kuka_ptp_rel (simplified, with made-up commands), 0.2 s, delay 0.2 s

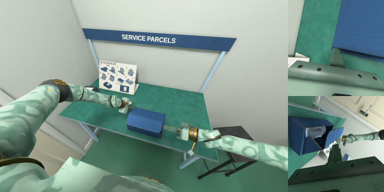R joints 65 45 -107 104 10 13 83, 387 -25 213, 18 92 -35, -65 37 66, 0. L joints 76 40 -126 73 -36 4 65, 548 241 96, 48 -43 -76, -84 1 -54, 0. Torso joints 473. Base. Head 16 45. Camera 107 22 713, 68 20 -70, 28 -96 0

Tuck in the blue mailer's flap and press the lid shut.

R: PTP_REL {A1 -0.22, A2 -3.23, A3 0.96, A4 2.84, A5 1.75, A6 -13.53, A7 1.46}
R: GRIP(0.3)
L: PTP_REL {A1 -0.09, A2 -0.01, A3 0.08, A4 -0.06, A5 -0.02, A6 0.02, A7 -0.04}
